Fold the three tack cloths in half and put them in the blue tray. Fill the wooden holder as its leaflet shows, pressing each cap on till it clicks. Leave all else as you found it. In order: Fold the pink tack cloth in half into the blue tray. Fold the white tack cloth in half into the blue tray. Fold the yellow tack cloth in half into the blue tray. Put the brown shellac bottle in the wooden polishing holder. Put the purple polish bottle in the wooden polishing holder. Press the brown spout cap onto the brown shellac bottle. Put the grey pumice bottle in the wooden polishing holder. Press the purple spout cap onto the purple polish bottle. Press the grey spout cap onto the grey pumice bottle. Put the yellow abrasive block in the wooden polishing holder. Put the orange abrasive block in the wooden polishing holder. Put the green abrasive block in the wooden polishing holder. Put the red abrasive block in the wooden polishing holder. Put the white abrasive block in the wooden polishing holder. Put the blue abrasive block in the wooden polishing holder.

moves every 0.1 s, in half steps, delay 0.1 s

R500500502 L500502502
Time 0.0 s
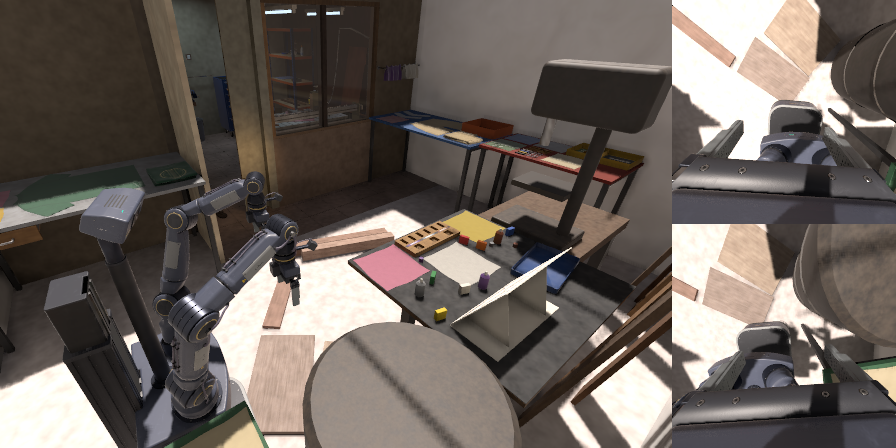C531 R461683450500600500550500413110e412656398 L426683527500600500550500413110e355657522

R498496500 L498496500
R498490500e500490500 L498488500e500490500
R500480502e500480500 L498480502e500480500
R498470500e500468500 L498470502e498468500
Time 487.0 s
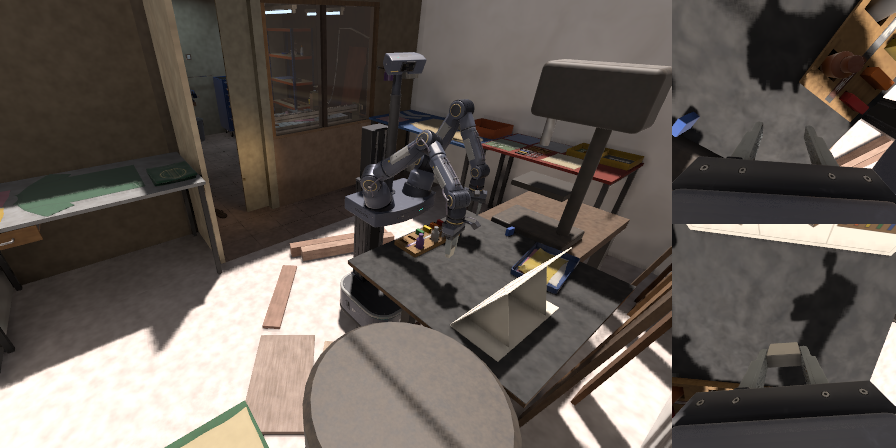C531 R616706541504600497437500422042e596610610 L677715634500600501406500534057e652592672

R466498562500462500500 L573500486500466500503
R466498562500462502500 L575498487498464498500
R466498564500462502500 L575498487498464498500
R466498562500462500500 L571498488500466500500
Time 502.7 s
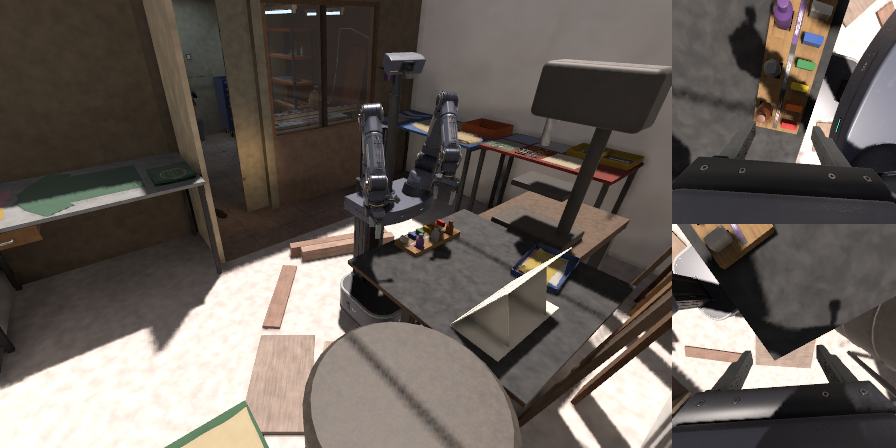C531 R541699565500600500517500401088e537586622 L636692628499600500429500571077e638585690

L593500546500490498500
R500498504 L589500544500490498504
L582498539500490500500
L576498539500490500503
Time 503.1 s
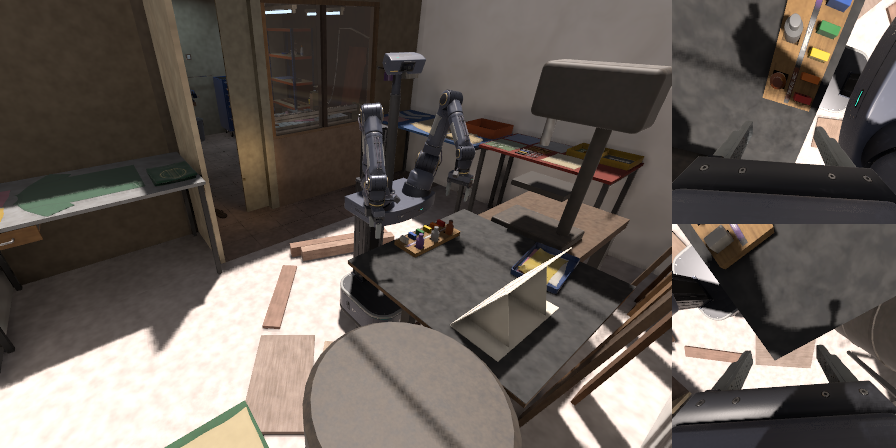C531 R541699565500600500517500401088e537586622 L653692635500600500425500566085e644585696

L572500537500492498500
L562500530500494498500
L535498518
L512498507
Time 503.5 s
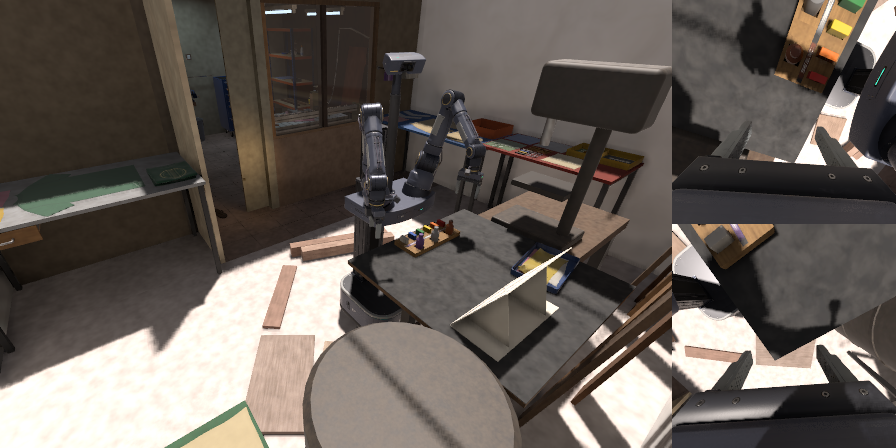C531 R541699566500600500517500401088e537586622 L667692642499600500422500562088e647586701

hold
hold
hold
hold
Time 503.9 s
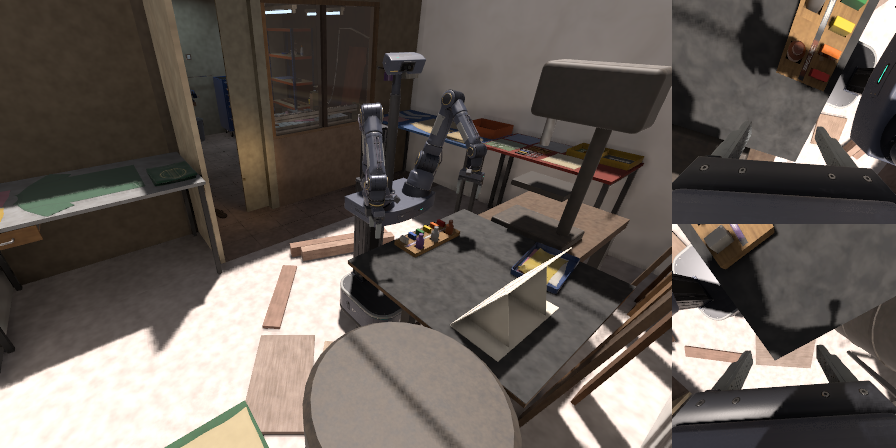C531 R541699565500600500517500401088e537586622 L667692642500600500422500562088e648586702

hold
hold
hold
hold
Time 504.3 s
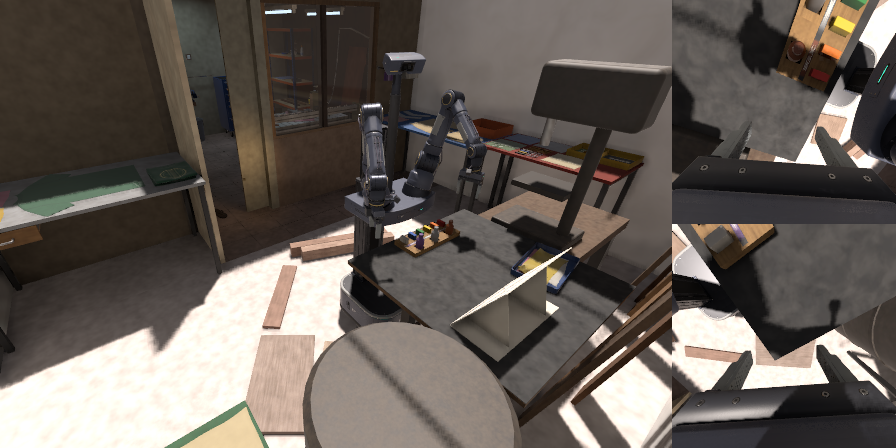C531 R541699565500600500517500401088e537586622 L667692642500600500422500562088e648586702

hold
hold
hold
hold
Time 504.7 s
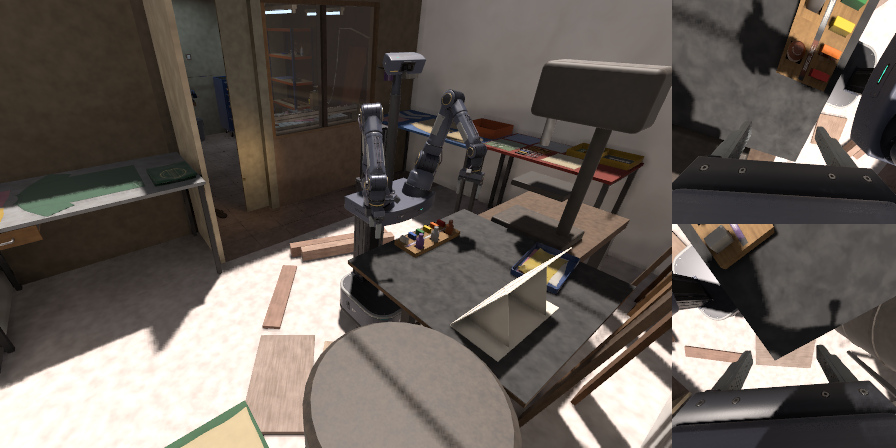C531 R541699565500600500517500401088e537586622 L667692642500600500422500562088e648586702

done
